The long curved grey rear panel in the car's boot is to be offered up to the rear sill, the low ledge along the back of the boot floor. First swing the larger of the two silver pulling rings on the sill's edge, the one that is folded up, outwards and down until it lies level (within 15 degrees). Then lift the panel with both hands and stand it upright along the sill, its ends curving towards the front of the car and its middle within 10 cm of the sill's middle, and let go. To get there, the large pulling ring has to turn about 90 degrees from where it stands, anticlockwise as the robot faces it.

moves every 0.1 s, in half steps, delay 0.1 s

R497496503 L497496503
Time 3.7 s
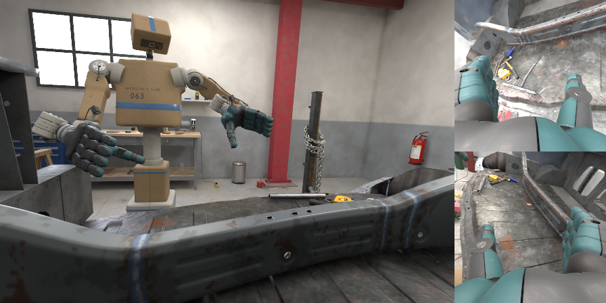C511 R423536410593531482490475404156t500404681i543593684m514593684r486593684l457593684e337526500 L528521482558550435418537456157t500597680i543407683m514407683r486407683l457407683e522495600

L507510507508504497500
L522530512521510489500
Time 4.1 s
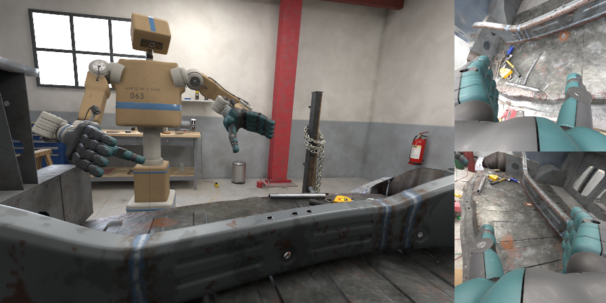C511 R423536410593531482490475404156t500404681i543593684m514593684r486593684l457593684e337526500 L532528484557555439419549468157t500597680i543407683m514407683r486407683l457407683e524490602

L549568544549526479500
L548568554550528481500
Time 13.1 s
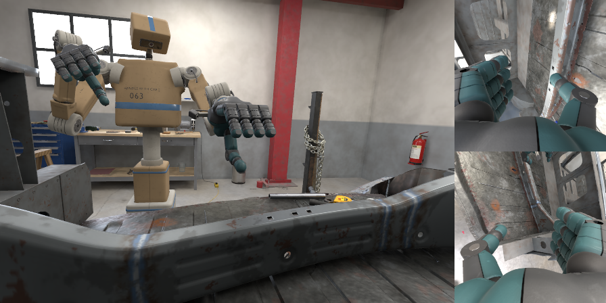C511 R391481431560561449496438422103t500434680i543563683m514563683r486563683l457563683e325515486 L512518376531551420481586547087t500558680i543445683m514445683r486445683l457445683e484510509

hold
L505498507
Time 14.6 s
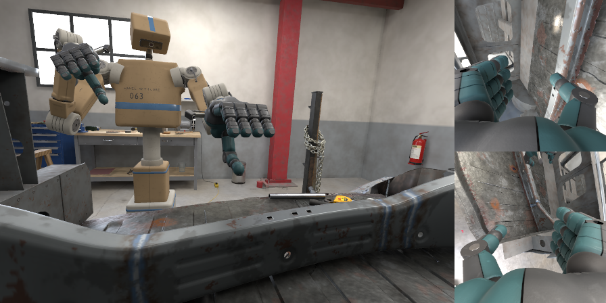C511 R390482431560561448496438422103t500434680i543563683m514563683r486563683l457563683e324517485 L512520374531550419481587546087t500558680i543445683m514445683r486445683l457445683e484513509

R499544501e504546504 L499544501e494536492
R499548501e505550507 L497548503e495538493
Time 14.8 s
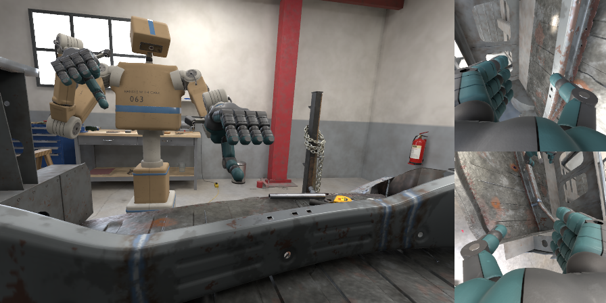C511 R390486431560561448496438422103t500434680i543563683m514563683r486563683l457563683e325522486 L512525374531550419481587546087t500558680i543445683m514445683r486445683l457445683e484517509

R497546503e503548506 L499544504e495538493
R496540504e501542501 L497536503e497534492
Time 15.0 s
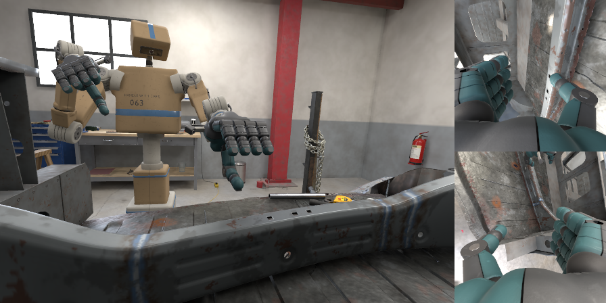C511 R390492431560561448496438422103t500434680i543563683m514563683r486563683l457563683e325528486 L512531374531550419481587546087t500558680i543445683m514445683r486445683l457445683e483522509

R497538503e501540499 L497534503e497532489
R497536503e501538496 L497534503e497534489
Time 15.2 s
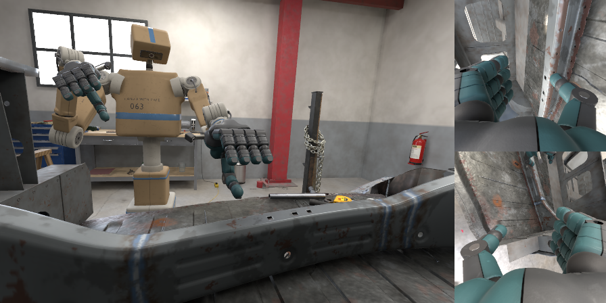C511 R390497431560561448496438422103t500434680i543563683m514563683r486563683l457563683e325532487 L512536374531550419481587546087t500558680i543445683m514445683r486445683l457445683e483527509

R497534503e500538494 L497534503e498534490
R497536503e501538496 L497536503e498534490
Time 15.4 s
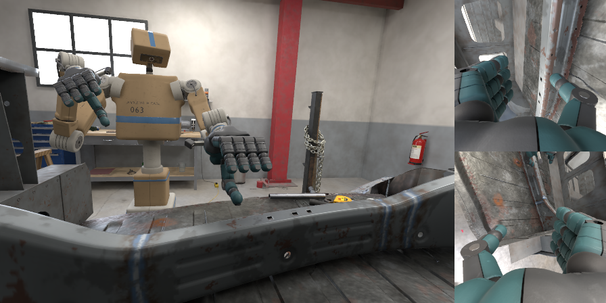C511 R390501431560561448496438422103t500434680i543563683m514563683r486563683l457563683e325537486 L512540374531550419481587546087t500558680i543445683m514445683r486445683l457445683e484532509

R499540501e501542499 L500538503e498534490
R499536501e500540497 L500534503e498534490
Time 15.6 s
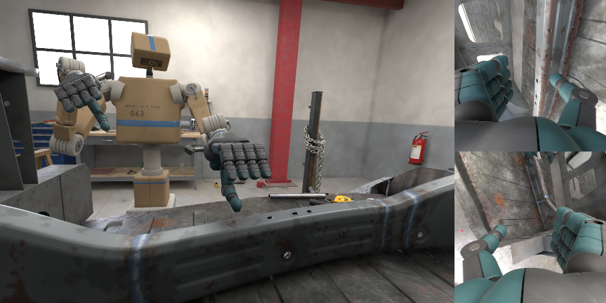C511 R390506431560561448496438422103t500434680i543563683m514563683r486563683l457563683e325541486 L512545374531550419481587546087t500558680i543445683m514445683r486445683l457445683e484536509

R497534503e500538494 L497532503e498534490
R497526503e497530489 L497524503e499532489
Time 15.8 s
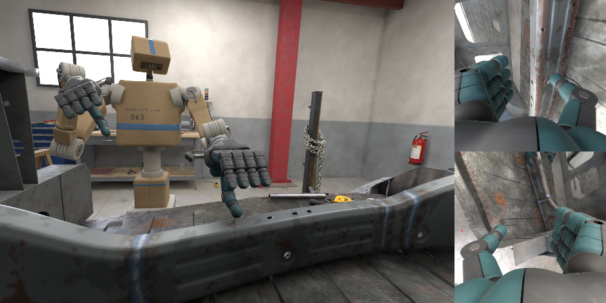C511 R390510431560561448496438422103t500434680i543563683m514563683r486563683l457563683e325546486 L512549374531549419481587546087t500558680i543445683m514445683r486445683l457445683e484541509

R497514503e497518489 L497512503e499520489
R497502503
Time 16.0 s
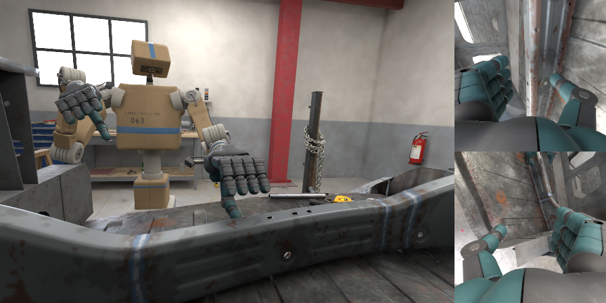C511 R390513431560561448496438422103t500434680i543563683m514563683r486563683l457563683e324548484 L512552374531549419481587546087t500558680i543445683m514445683r486445683l457445683e484544508

hold
hold
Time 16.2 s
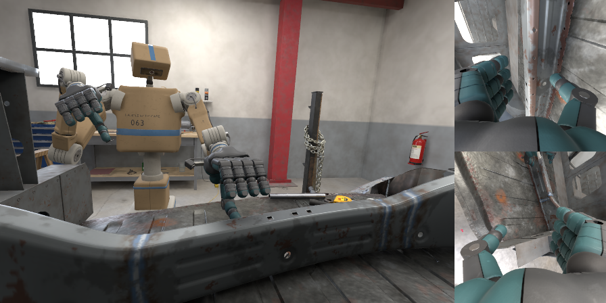C511 R390513431560561448496438422103t500434680i543563683m514563683r486563683l457563683e324548484 L512552374531549419481587546087t500558680i543445683m514445683r486445683l457445683e484544508

hold
hold
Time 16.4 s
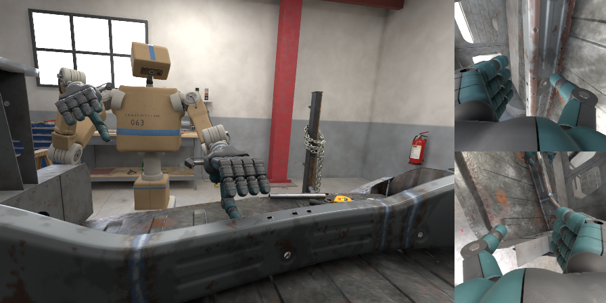C511 R390513432560561448496438422103t500434680i543563683m514563683r486563683l457563683e324548484 L512552374531549419481587546087t500558680i543445683m514445683r486445683l457445683e484544508

L505508486t500495500i500505500m500505500r500505500l500505500
L513518468501502499500
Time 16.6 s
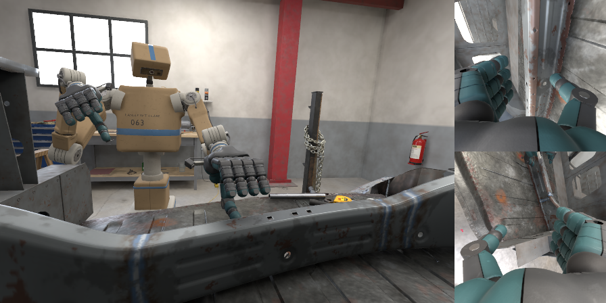C511 R390513431560561448496438422103t500434680i543563683m514563683r486563683l457563683e324548484 L512552374531549419481587546087t500558680i543446683m514446683r486446683l457446683e484543507

L514524458t500494500i500505500m500505500r500505500l500505500
L516526455t500495500i500505500m500505500r500505500l500505500
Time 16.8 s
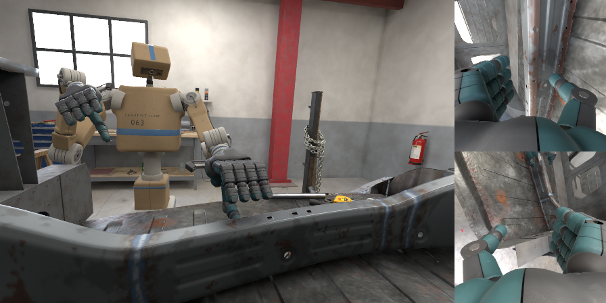C511 R390513431560561448496438422103t500434680i543563683m514563683r486563683l457563683e324548484 L514555370530550419482587546080t500555680i543449683m514449683r486449683l457449683e483540504

L514524458500500500500t500495500i500505500m500505500r500505500l500505500
L512522463t500495500i500505500m500505500r500505500l500505500
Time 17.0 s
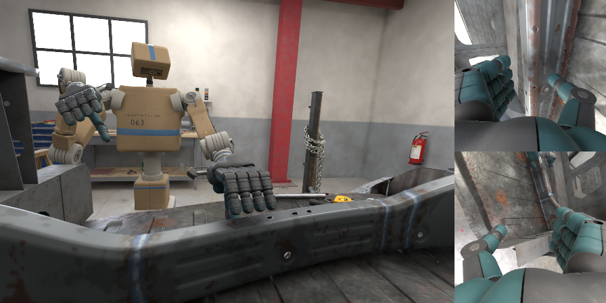C511 R390513431560561448496438422103t500434680i543563683m514563683r486563683l457563683e324548484 L516558364530550419481587547075t500552680i543452683m514452683r486452683l457452683e482535499

L509516473t500495500i500505500m500505500r500505500l500505500
L505510483t500495500i500505500m500505500r500505500l500505500
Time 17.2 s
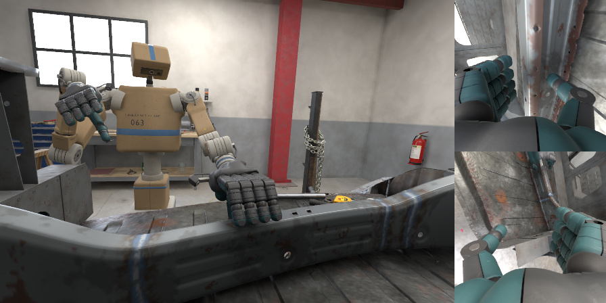C511 R390513431560561448496438422103t500434680i543563683m514563683r486563683l457563683e324548484 L518561360530550419481586547070t500550680i543455683m514455683r486455683l457455683e481531496

L503504494500500500500t500495500i500505500m500505500r500505500l500505500
Lt500495500i500505500m500505500r500505500l500505500
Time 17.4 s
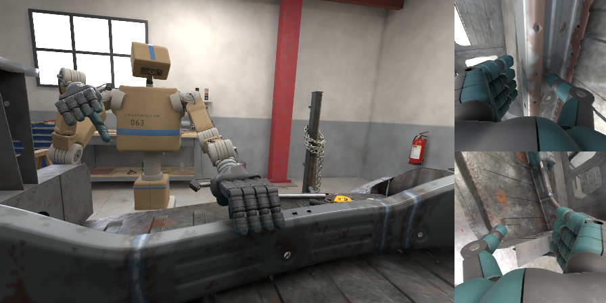C511 R390513431560561448496438422103t500434680i543563683m514563683r486563683l457563683e324548484 L518563358530550419481586547065t500548680i543457683m514457683r486457683l457457683e480528494

L497496506t500495500i500505500m500505500r500505500l500505500
L496498507t500495500i500505500m500505500r500505500l500505500
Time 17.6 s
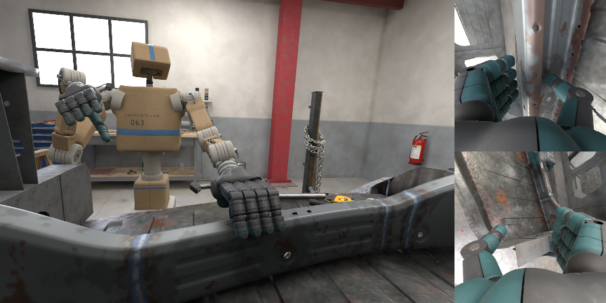C511 R390513431560561448496438422103t500434680i543563683m514563683r486563683l457563683e324548484 L519563358530550419481586547059t500545680i543460683m514460683r486460683l457460683e480528494

L496498507t500495500i500505500m500505500r500505500l500505500
L496498507t500495500i500505500m500505500r500505500l500505500
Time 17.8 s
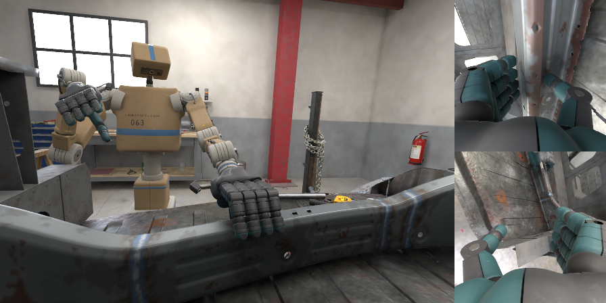C511 R390513431560561448496438422103t500434680i543563683m514563683r486563683l457563683e324548484 L518563358530550419481586547054t500543680i543463683m514463683r486463683l457463683e480529494

Lt500495500i500505500m500505500r500505500l500505500
L497496506t500495500i500505500m500505500r500505500l500505500
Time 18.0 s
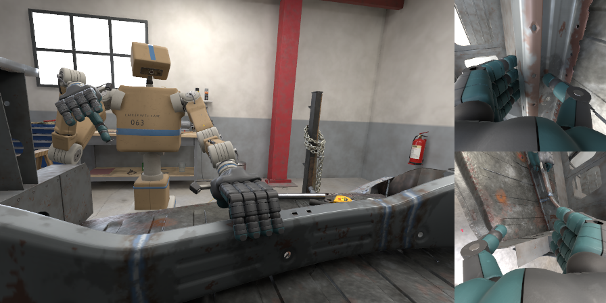C511 R390513431560561448496438422103t500434680i543563683m514563683r486563683l457563683e324548484 L518563358530550419481586547049t500541680i543466683m514466683r486466683l457466683e480529494

L497496506t500495500i500505500m500505500r500505500l500505500
Lt500495500i500505500m500505500r500505500l500505500
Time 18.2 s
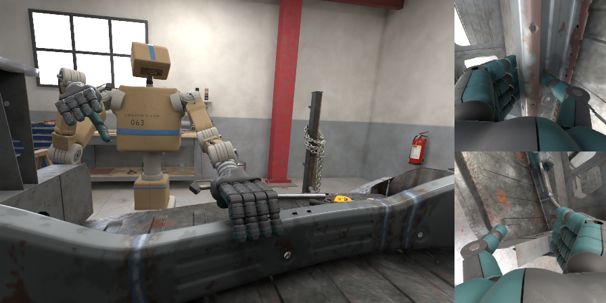C511 R390513431560561448496438422103t500434680i543563683m514563683r486563683l457563683e324548484 L518564358530550419481586547043t500538680i543469683m514469683r486469683l457469683e480529494

Lt500495500i500505500m500505500r500505500l500505500
Lt500495500i500505500m500505500r500505500l500505500
